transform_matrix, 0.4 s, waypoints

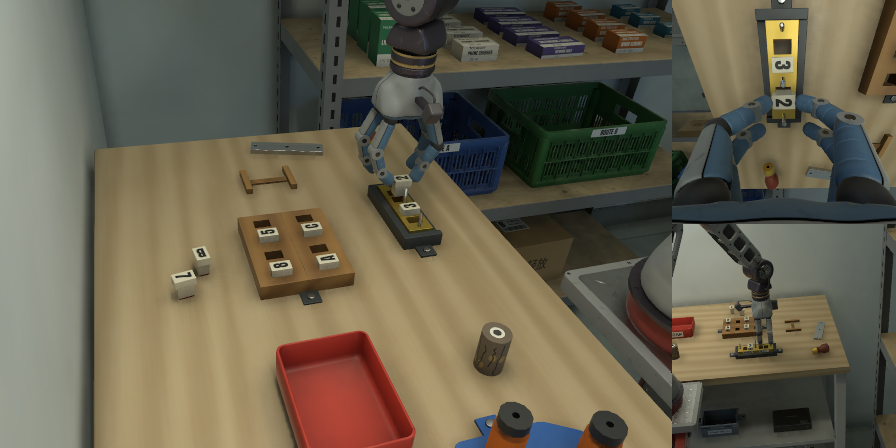R 561 -342 867, 0 -1 -100, 100 1 0, 24, tips 18 -20 147, 18 20 147, -18 31 146, -18 -31 147. Base. Camera 913 366 1299, -29 -77 -57, -95 31 6
matrix: -0.009 1.000 0.003 0.561 1.000 0.009 -0.007 -0.342 -0.007 0.003 -1.000 0.867; gripper: 0.024; thumb: 0.018 -0.020 0.147; index: 0.018 0.020 0.147; middle: -0.018 0.031 0.146; ring: -0.018 -0.031 0.147
base: 0.000 0.000 0.000

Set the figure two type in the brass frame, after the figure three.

matrix: -0.009 1.000 0.004 0.560 1.000 0.009 -0.008 -0.342 -0.008 0.004 -1.000 0.856; gripper: 0.022; thumb: 0.018 -0.019 0.147; index: 0.018 0.018 0.146
